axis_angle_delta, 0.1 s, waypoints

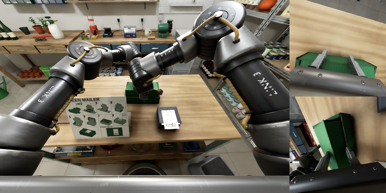R 562 2 973, 58 -2 -82, -82 3 -58, 50. L 718 36 928, 27 -14 -95, -4 -99 14, 66. Base. Head 0 49. Camera 128 1 1420, 66 0 -75, 0 -100 0

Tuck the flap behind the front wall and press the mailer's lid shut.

right position: -0.9 0.0 -0.4; rotation: 0.04 1.00 0.00 10.3; gripper: 5.2
left position: 0.0 0.0 0.0; rotation: -0.34 0.32 0.88 0.6
base: 0.0 0.0 0.0
head: -0.3 -1.0
